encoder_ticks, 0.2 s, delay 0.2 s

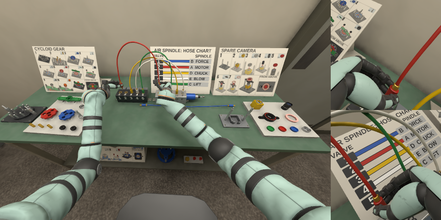R joints 59 2 -33 69 -3 -66 152, 691 65 135, 68 64 -35, 68 -74 -4, 10, tips 11 26 105, 17 49 105, 3 49 105. L joints 37 14 18 89 36 -56 80, 687 302 134, 70 -63 -34, -66 -75 2, 10, tips 13 -27 104, 18 -50 105, 4 -50 105. Torso joints 242. Base. Camera 145 6 516, 67 3 -74, 5 -100 0
2724,2071,1668,2830,2009,1298,3779,10,11,26,105,17,49,105,3,49,105,2469,2212,2247,3057,2462,1409,2961,10,13,-27,104,18,-50,105,4,-50,105,242,0,0,2048

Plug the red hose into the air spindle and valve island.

2738,2045,1638,2718,1834,1390,3921,0,12,43,99,18,38,101,3,42,102,2463,2187,2236,2992,2403,1587,2908,0,14,-41,100,17,-41,102,4,-43,102,241,0,0,2048
